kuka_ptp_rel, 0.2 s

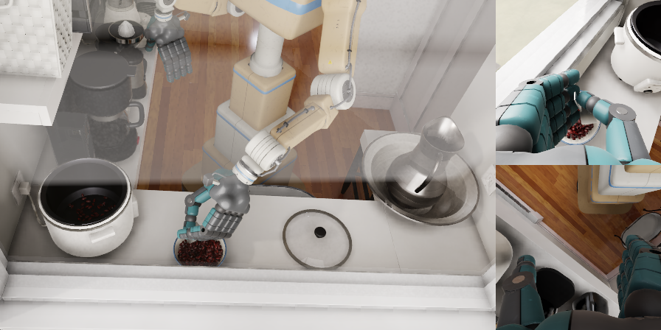R joints -10 -4 124 -4 -115 -95, 305 -241 43, 0 0 -100, 0 100 0, 156, tips 0 -96 181, 43 93 184, 14 93 184, -14 93 184, -43 93 184. L joints 31 36 65 45 -54 73, 748 457 166, 72 -9 -69, -14 -99 -1, 0, tips 0 11 177, 43 -8 183, 14 -8 183, -14 -8 183, -43 -8 183. Torso joints 734. Camera 1168 918 1166, -51 -40 -76, -72 69 12

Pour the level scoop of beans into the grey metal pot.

L: PTP_REL {A1 0.77, A2 0.00, A3 -5.94, A4 6.34, A5 2.20, A6 -3.58}
